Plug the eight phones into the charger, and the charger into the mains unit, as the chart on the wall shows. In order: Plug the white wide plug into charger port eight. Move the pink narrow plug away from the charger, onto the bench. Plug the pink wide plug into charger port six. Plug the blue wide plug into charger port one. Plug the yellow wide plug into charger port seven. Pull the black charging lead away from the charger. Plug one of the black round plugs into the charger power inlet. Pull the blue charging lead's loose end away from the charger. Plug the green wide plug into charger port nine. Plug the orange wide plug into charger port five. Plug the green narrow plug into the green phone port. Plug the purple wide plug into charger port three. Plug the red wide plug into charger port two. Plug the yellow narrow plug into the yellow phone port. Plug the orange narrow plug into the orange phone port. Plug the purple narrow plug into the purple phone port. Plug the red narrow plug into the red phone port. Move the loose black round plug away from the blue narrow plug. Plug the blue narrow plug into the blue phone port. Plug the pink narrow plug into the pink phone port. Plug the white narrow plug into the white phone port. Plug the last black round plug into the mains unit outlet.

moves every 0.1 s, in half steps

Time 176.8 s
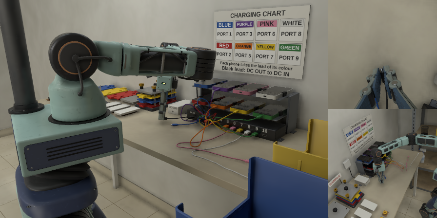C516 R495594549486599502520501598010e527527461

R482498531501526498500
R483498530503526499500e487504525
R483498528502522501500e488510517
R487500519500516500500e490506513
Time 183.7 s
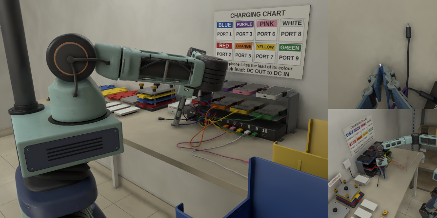C516 R511597537470595503510500600006e533533447

R494468493500502500500
R495458491503514499500
R496458489507530499500e514494458
R497458488510550498500e516500439
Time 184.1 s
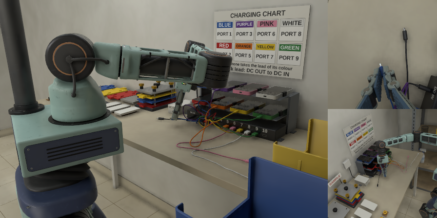C516 R510589535472596509521497598006e535529441

R498460486512564499500e516498424
R499458487514570498500e513494425
R500458489514572498500e509494434
R504456495512572497500e507484455
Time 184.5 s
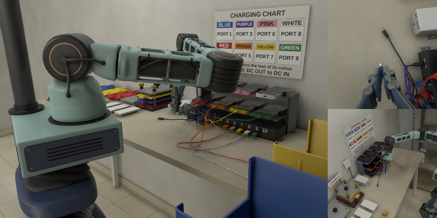C516 R510581532483595528561488578006e538528426

R510452498511572494500e504470480
R514452504510572491500e503464503
R516456509509572489500e501460529
R516458514506572487500e498452554
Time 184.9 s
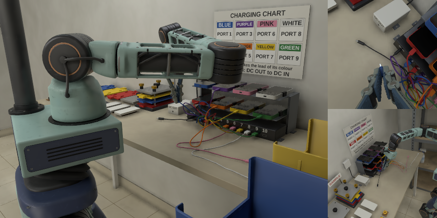C516 R513570533512591539594477526006e539521425

R518460514504572486500e492452573
R523466521502574486500e485458589
R527478527500574485500e472436603
R530488531498574484500e458402606
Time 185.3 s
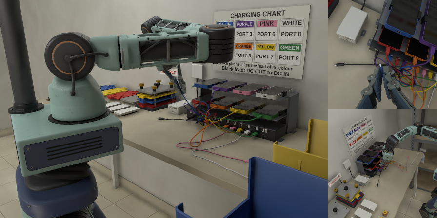C516 R518563537540588526591467474006e535510444

R531488533495572482500e437386612
R528492530488558477500e421402614
R523496528481542468500e405424617
R514502524468522458500e384448624
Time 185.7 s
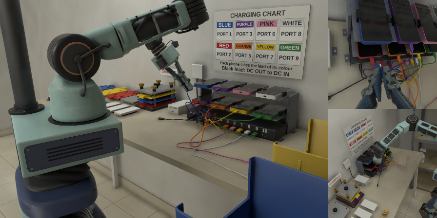C516 R524562544561579496563448442006e518489469

R507504518455506449500e367476627
R506506516447498446500e357506621
R507506514446498448500e359538606
R507510514446498448500e363570593
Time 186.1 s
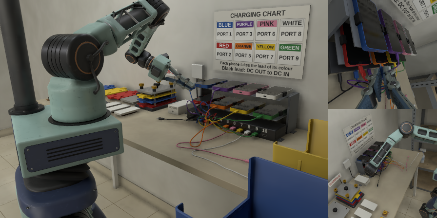C516 R526563548585543470533412467006e489489495

R505510513447498451500e377594575
R504508511456496456500e405590548
R506506507466496468500e432578529
R509508508481498483500e461552514
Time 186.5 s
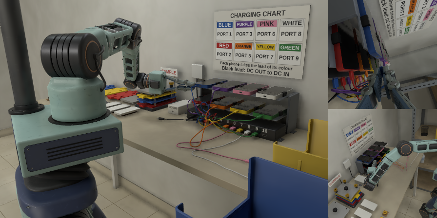C516 R528564550593503464502400497006e467507506

R512508512e479532508
R509504508497500501500e495514502
hold
hold
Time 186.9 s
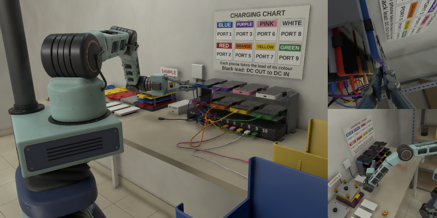C516 R529564552593500464500400500006e465512507

hold
hold
hold
R502500501500502500500
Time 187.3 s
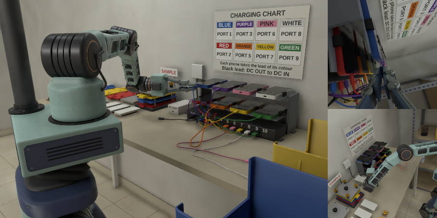C516 R529565552593500464501400501006e465512507

R504502502500506500500
R504502502499512497500
R503500503499512497500e479554504
R503500503500508500500
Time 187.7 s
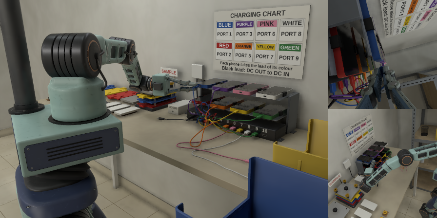C516 R530565553590499456500400501006e463520508

R501500503500506500500
R504500502
R505500504
R507500505
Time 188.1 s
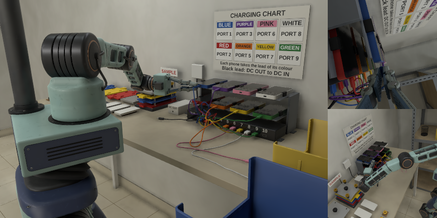C516 R531565553589500454500400501006e462526507

R507500505
R508500508
R510500511
R511500514
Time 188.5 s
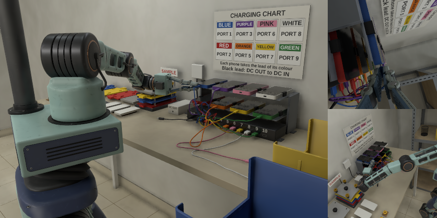C516 R532565554588500453500400501006e461532506

R514500513e495570487
Re495548491
hold
R504500506e506470511
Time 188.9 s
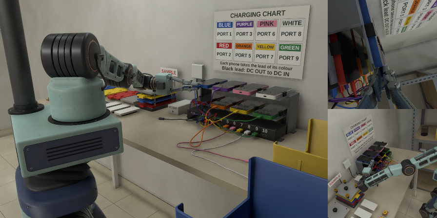C516 R533565555588500453500400501006e460541504

R501500503
R497500501
R496500498
hold
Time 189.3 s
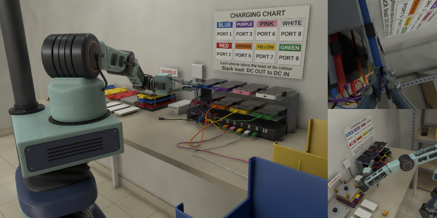C516 R533565555589499454500400501006e462531507

R496500498
hold
hold
R496500498500502500510
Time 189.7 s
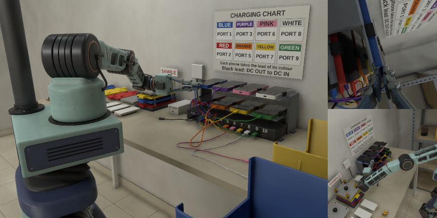C516 R533565555589500454500400501006e462530507

hold
R496500498500500500500
hold
R494500504
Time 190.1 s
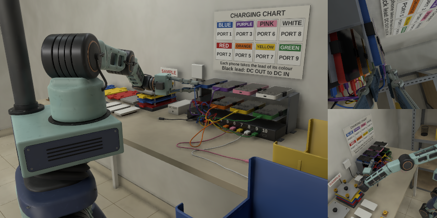C516 R532565555589500454500400501016e462530507

R480500511
R469498515503500503500
R472494514511500509500
R482490507521500518500
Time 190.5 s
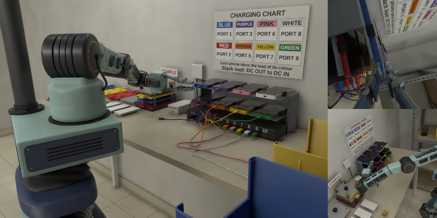C516 R526564558589507454505400495016e458533507

R494486499527500527500
R500484496531500533500
R500482496540500539500
R501480494547502547500
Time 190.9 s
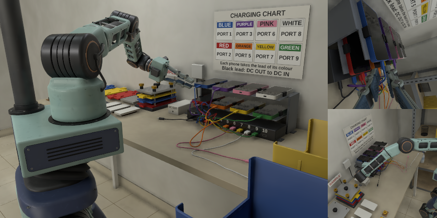C516 R526561557584535460526407473016e467499505

R501474492554500552500
R502474490557498554500
R503476488558498552500e584364384
R504482486557496549500e578388373
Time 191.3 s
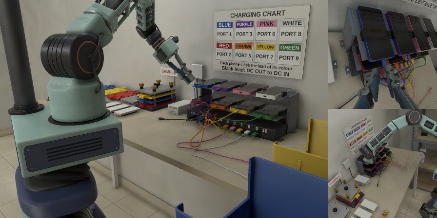C516 R526555554560579489559447439016e484466485

R506484485558496547500
R505482485557496545500
R503484488546496535500
R505490493533496525500
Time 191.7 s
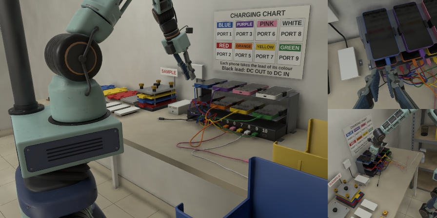C516 R527552551535591524569492428016e494449459

R505496498518498514500
R503500499508500508500
hold
hold
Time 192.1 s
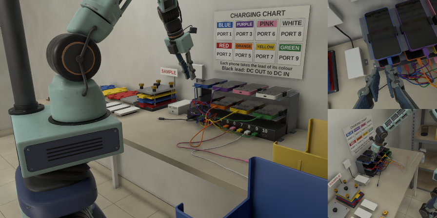C516 R527551551530591530570500428016e496447453

R502500501
Re515510496
R500502500e535520489
Re548528484
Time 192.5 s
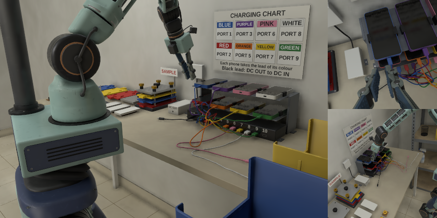C516 R527551551530591529570500428016e500449452

Re551534483
Re553540484
Re553546484
R501502498e554552487
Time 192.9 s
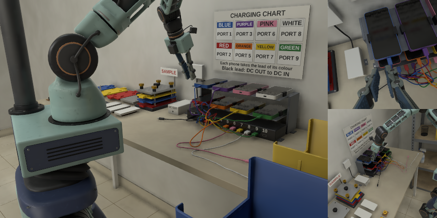C516 R527551551530591529570500429016e511458448

Re551556488
Re550562491
Re544564495
Re527542499
